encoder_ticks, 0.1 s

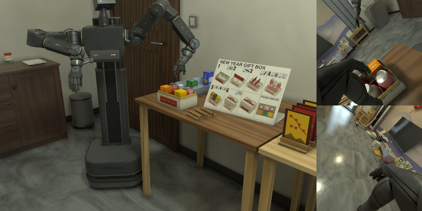R joints 101 35 -108 107 57 -67 83, 555 -90 925, 0 0 -100, 100 0 0, 81, tips 13 -10 103, 18 89 104, 3 90 105, -11 90 102, -24 88 86. L joints 141 27 123 105 58 69 25, 323 481 924, -1 0 -100, -59 81 1, 62, tips 12 -2 104, 20 -76 105, 5 -77 105, -8 -34 54, -18 -33 50. Torso joints 669. Base. Camera 2113 290 1386, -94 3 -35, 4 100 -2
3196,2441,819,3270,2698,1281,2995,81,13,-10,103,18,89,104,3,90,105,-11,90,102,-24,88,86,3647,2359,3452,3239,2703,2832,2327,62,12,-2,104,20,-76,105,5,-77,105,-8,-34,54,-18,-33,50,669,0,0,2048

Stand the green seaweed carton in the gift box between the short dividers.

3196,2441,819,3270,2699,1280,2995,81,13,-10,103,18,89,104,3,90,105,-11,90,102,-24,88,86,3673,2470,3403,3139,2621,2862,2316,61,12,-2,104,20,-76,105,5,-77,105,-8,-33,55,-18,-33,50,668,0,0,2048
